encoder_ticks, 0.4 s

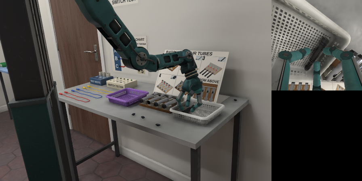R joints -21 28 61 -25 -83 -102, 514 149 39, -13 20 -97, -55 80 24, 39, tips 0 -28 152, 24 14 152, -24 14 152. Torso joints 769. Base. Camera 90 -818 458, 17 94 -29, 98 -20 -8
1815,2368,2743,1759,1104,891,39,0,-28,152,24,14,152,-24,14,152,769,0,0,2048

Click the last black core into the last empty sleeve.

1820,2365,2798,1761,1058,864,39,0,-28,152,24,14,152,-24,14,152,769,0,0,2048
